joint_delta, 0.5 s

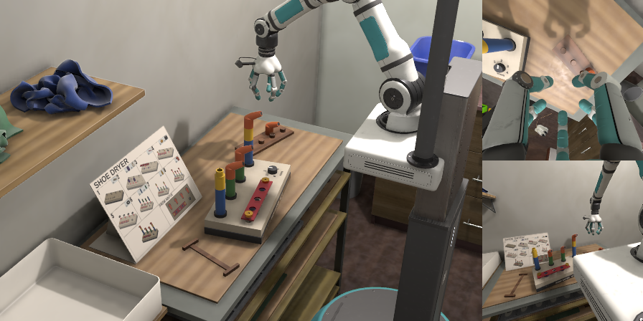R joints 15 29 100 1 53 97, 582 -138 251, -2 1 -100, -38 -92 0, 60, tips 0 -38 147, 37 -12 146, 23 31 147, -22 31 147, -37 -11 147. Torso joints 788. Base. Camera -364 1903 1370, 39 -75 -53, -89 -46 0

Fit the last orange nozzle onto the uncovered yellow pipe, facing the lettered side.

R572642404493438499501t500500500i500500500m500500500r500500500l500500500 B500500500
